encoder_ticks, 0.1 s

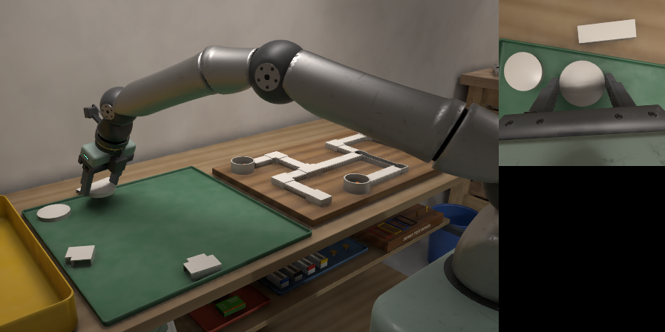R joints -23 68 0 44 -6 42 12, 798 302 49, 44 11 -89, 24 -97 0, 67. Torso joints 511. Camera -166 642 477, 72 -58 -37, -63 -78 1
1789,2825,2048,2543,1981,2522,2186,67,511

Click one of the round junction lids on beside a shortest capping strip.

1814,2743,2045,2655,1984,2491,2181,58,511
